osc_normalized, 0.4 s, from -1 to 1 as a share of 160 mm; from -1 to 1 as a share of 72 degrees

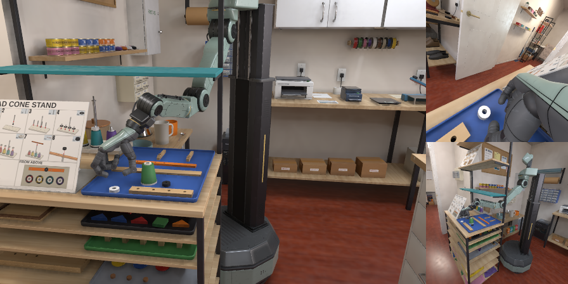R 779 343 901, 11 22 -97, 95 -32 4, 25, tips 22 26 129, 22 87 131, 8 53 89, -13 49 79. Base. Camera 1096 1293 1327, -57 -76 -31, -80 60 0

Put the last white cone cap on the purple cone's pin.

[0.082, 0.124, -0.110, 0.014, 0.025, -0.044, 0.57, 0.000, 0.000, 0.000, 0.000, 0.000, 0.000, 0.000, 0.000, 0.000, 0.000, 0.000, 0.000, 0.000, 0.000, 0.000]
